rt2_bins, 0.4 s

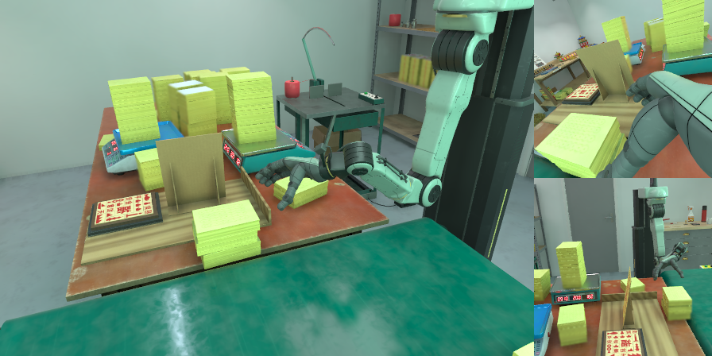R 612 -166 942, 76 -22 -61, -22 -97 8, 115, tips 20 -24 141, 27 136 143, 5 136 144, -16 137 139. Base. Camera 1111 614 1439, -48 -76 -44, -83 55 -4

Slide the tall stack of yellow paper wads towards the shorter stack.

0 111 131 153 130 137 129 0 128 128 128 128 128 128 128 128 128 128 128 128 128 128 128
